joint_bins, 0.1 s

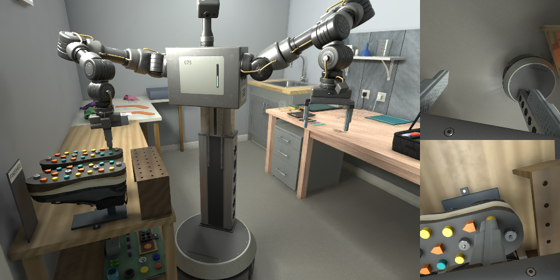R joints 110 38 -119 117 -68 6 -52, 472 -272 212, 0 0 -100, -63 78 0, 0. L joints -12 122 5 120 -66 23 130, 368 516 327, 0 0 -100, 0 -100 0, 110. Torso joints 801. Base. Camera 1237 421 569, -89 -31 -34, -33 95 -1

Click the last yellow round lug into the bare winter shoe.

127 128 128 126 128 128 127 0 126 129 129 127 129 128 128 255 128 128 128 128
